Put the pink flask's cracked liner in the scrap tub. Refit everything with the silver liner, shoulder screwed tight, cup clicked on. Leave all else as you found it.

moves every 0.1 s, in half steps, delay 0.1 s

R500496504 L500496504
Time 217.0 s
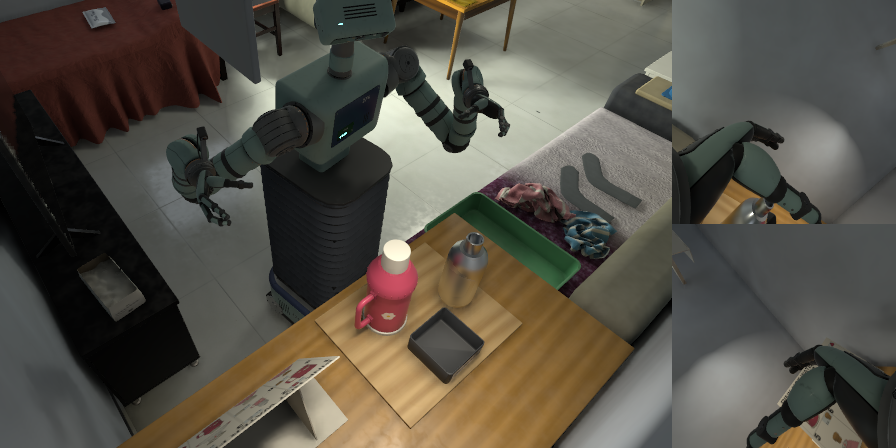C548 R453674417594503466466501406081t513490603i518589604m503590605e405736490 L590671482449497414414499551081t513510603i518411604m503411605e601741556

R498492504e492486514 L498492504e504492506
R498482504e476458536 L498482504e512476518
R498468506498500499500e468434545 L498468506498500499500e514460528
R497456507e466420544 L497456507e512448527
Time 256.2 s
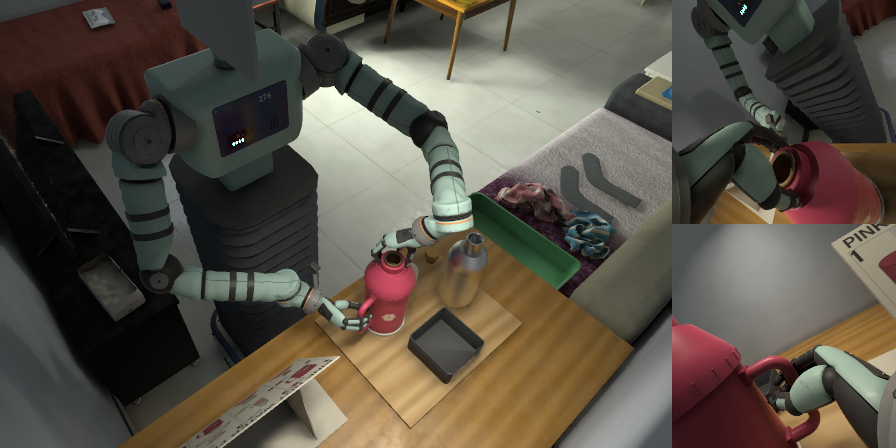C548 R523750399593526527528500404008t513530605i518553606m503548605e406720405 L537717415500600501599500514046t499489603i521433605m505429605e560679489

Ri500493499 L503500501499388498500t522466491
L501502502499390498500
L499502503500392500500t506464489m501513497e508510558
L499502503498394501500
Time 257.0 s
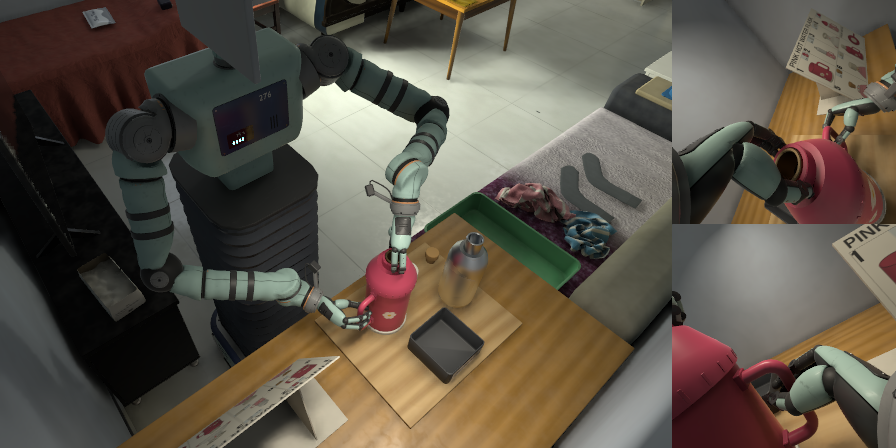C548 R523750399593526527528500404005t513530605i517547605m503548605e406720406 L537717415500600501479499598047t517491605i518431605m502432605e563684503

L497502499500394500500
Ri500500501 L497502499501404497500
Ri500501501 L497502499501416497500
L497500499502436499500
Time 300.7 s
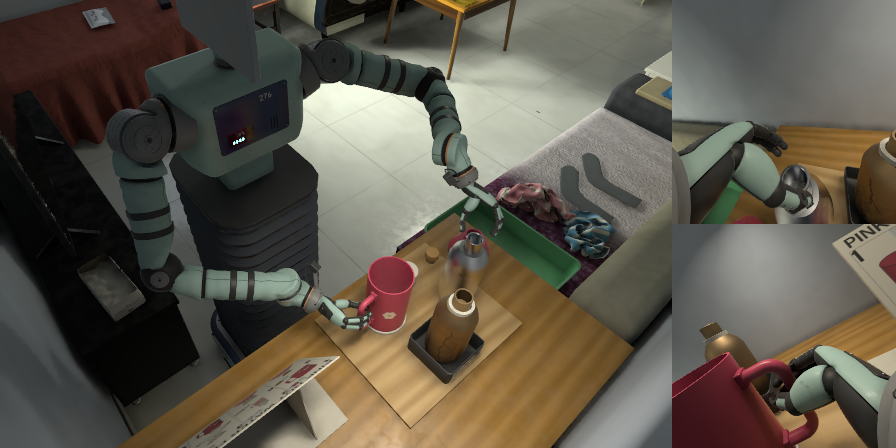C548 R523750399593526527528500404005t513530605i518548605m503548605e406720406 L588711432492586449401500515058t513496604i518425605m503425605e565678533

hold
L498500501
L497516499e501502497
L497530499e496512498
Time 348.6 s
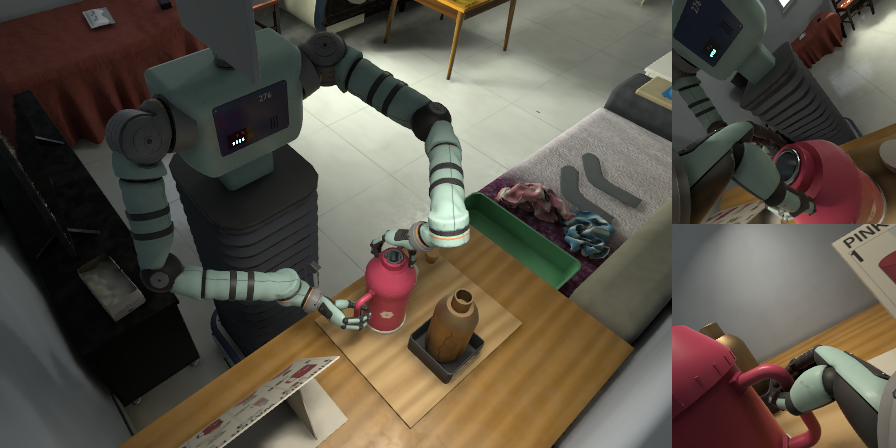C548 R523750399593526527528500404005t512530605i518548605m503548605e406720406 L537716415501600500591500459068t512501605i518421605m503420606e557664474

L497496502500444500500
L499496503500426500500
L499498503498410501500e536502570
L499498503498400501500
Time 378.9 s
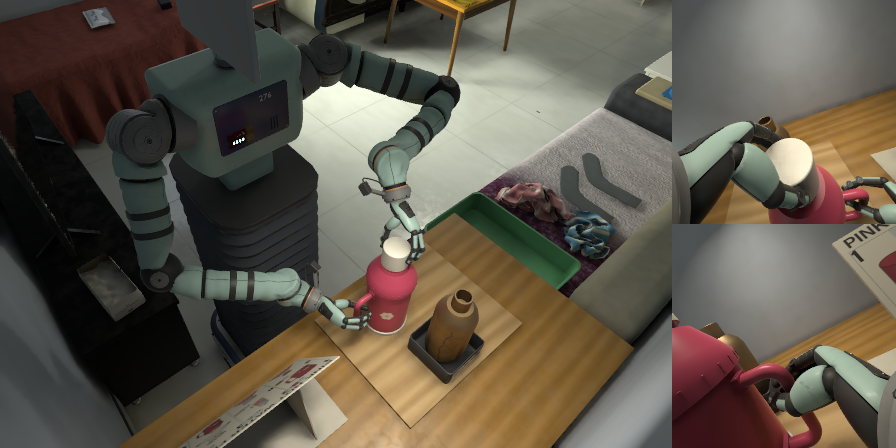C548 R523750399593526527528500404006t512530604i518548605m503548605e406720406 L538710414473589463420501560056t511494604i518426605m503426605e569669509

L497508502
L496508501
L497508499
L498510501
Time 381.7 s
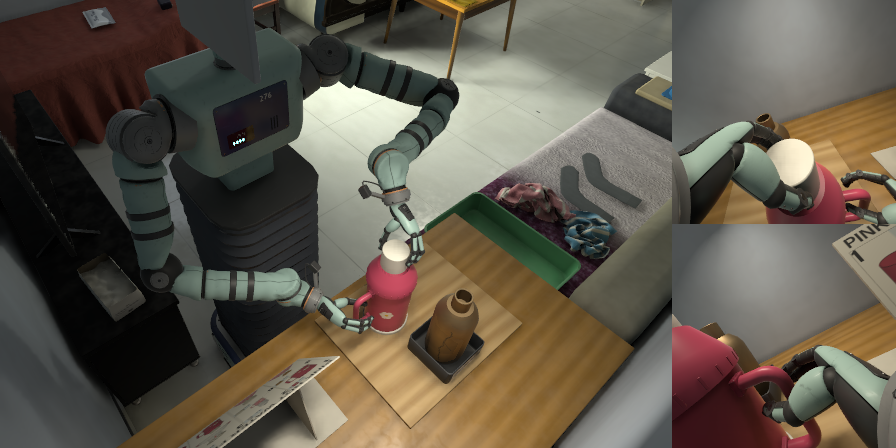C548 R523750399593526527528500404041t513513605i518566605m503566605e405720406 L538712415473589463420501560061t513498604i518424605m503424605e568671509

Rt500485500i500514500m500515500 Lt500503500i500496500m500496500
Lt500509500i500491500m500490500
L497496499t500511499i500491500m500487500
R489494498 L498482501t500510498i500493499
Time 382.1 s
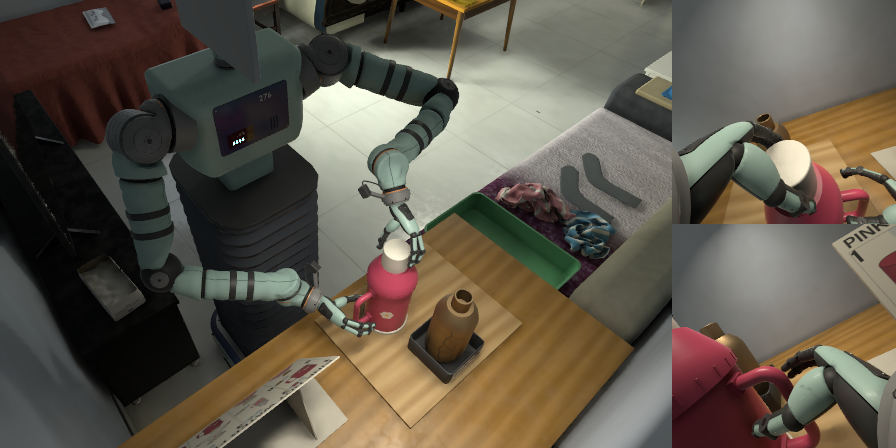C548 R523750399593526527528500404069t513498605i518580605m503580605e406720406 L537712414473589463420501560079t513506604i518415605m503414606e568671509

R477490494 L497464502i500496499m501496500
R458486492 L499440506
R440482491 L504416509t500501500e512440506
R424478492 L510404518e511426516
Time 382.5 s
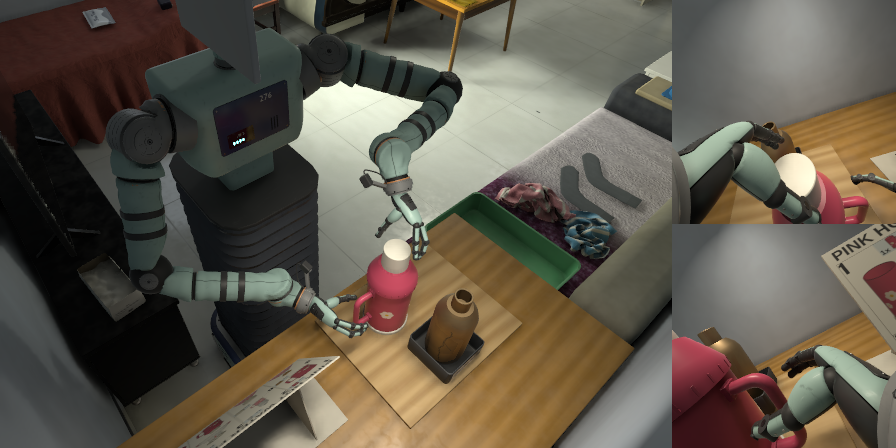C548 R514748397593526527528500404070t513498604i518580605m503580605e397718403 L538699415473589463420501559081t512511603i518411604m504410606e570662510

R416476498 L518400529
R419476505 L521402534
R428478508 L521408534
R446484506 L519428528t500499500
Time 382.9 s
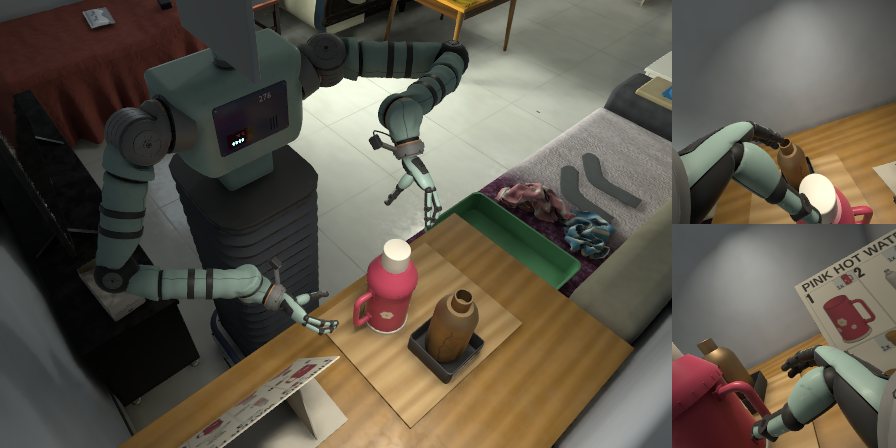C548 R496743398593527527528500404070t513498604i518580605m503580605e380714402 L543678422473589462420501559081t512511603i518411604m504410606e571647518

R463488503 L514450520
R480492502 L507472510
hold
R498498501
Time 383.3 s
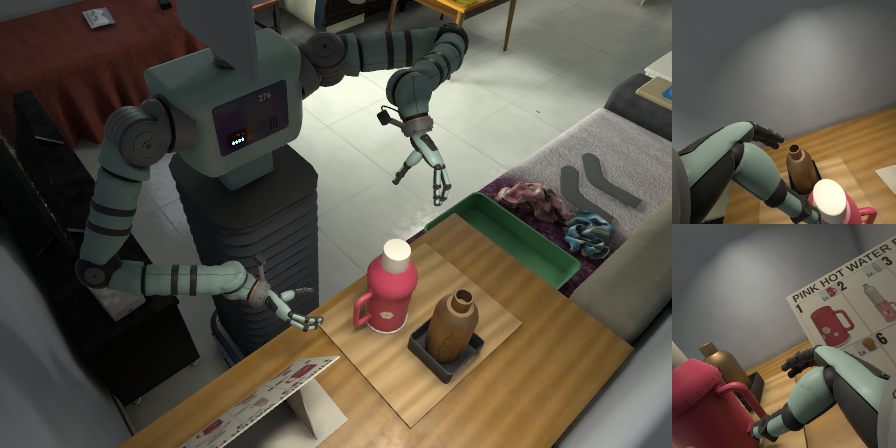C548 R491742398593526527528500404070t513498604i518580605m503580605e375712402 L545672425473589463420501560081t512510603i518411604m504410606e570642522

hold
hold
hold
hold
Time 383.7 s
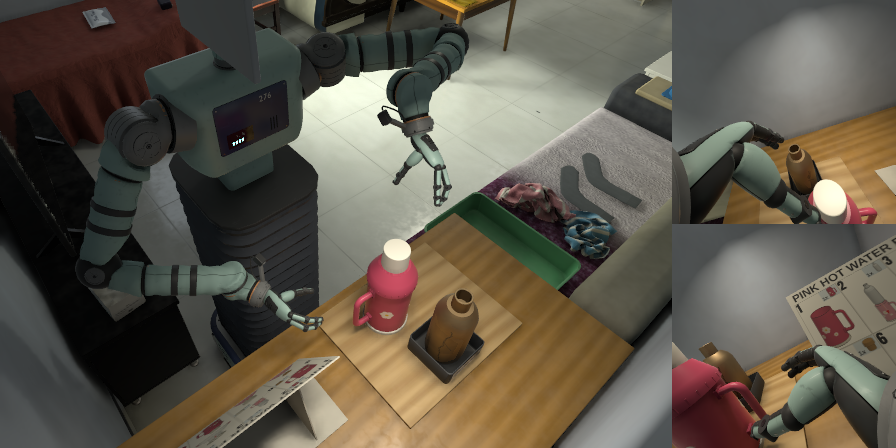C548 R491742398593526527528500404070t513498604i518580605m503580605e374712402 L545672425473589463420501560081t512510603i518411604m504410606e570642522

R499498503 L498498504
hold
hold
hold
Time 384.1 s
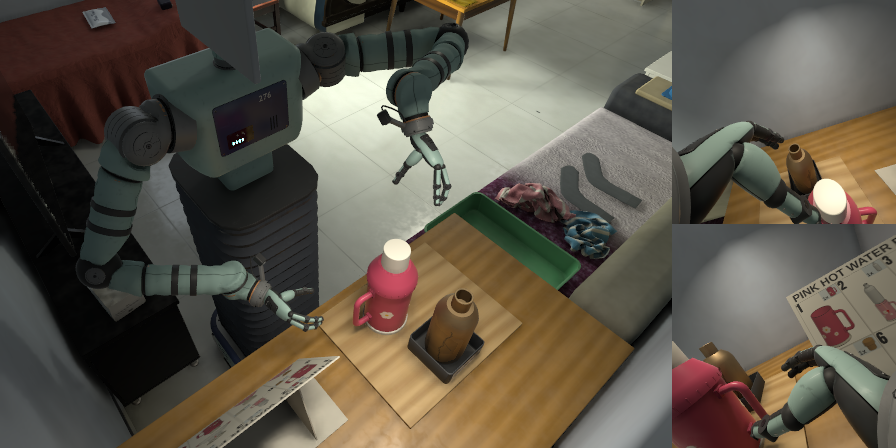C548 R492742398593526527528500404070t513498604i518580605m503580605e375712403 L545672425473589463420501560081t512510603i518411604m504410606e570642522

hold
hold
hold
hold
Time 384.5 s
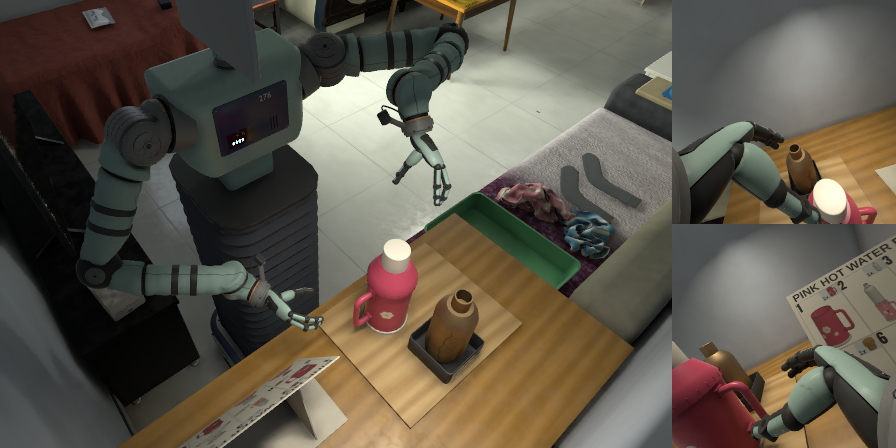C548 R492742398593526527528500404070t513498604i518580605m503580605e375712403 L545672425473589463420501560081t512510603i518411604m504410606e570642522

hold
hold
hold
hold
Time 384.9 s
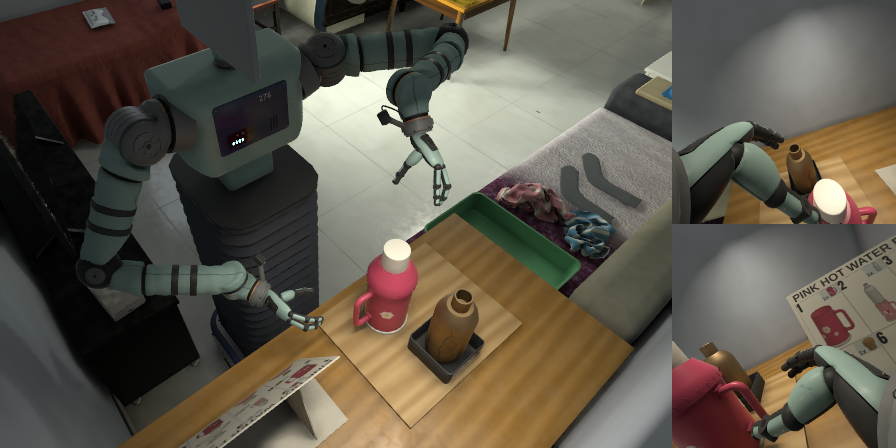C548 R492742398593526527528500404070t513498604i518580605m503580605e375712403 L545672425473589463420501560081t512510603i518411604m504410606e570642522

done
